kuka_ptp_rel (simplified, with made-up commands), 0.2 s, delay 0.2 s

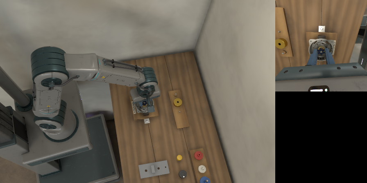R joints 20 10 15 123 -4 48 -93, 441 -42 922, 0 0 -100, -100 -1 0, 24. Torso joints 431. Camera 279 -464 2053, 12 39 -91, 96 -28 1

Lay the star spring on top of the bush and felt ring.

PTP_REL {A1 -0.08, A2 0.46, A3 -0.05, A4 0.31, A5 -0.19, A6 -0.74, A7 0.19}
GRIP(20.1)
